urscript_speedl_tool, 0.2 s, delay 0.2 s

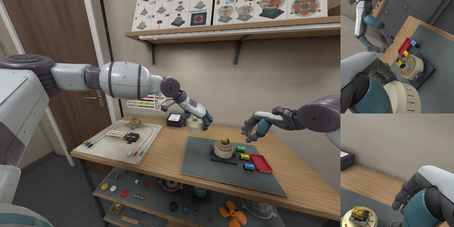R 358 298 441, -28 93 23, 24 -16 96, 25, tips 22 35 153, 30 80 155, 6 81 154. L 131 291 524, 14 91 39, -96 2 29, 84, tips 21 -2 154, 30 -107 155, 6 -107 154. Camera 1277, 0 39 92, 100 0 0

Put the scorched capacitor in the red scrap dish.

speedl(in_tool([0.022, -0.007, 0.018, 0.02, -0.01, 0.01]), a=5) # right
rq_move(200) # right
set_thumb([0.000, 0.000, 0.000]) # right
set_index([0.000, 0.000, 0.000]) # right
set_middle([0.000, 0.000, 0.000]) # right
speedl(in_tool([0.000, 0.025, 0.002, 0.00, 0.00, 0.00]), a=5) # left
rq_move(108) # left
set_thumb([0.000, 0.000, 0.000]) # left
set_index([0.000, 0.000, 0.000]) # left
set_middle([0.000, 0.000, 0.000]) # left
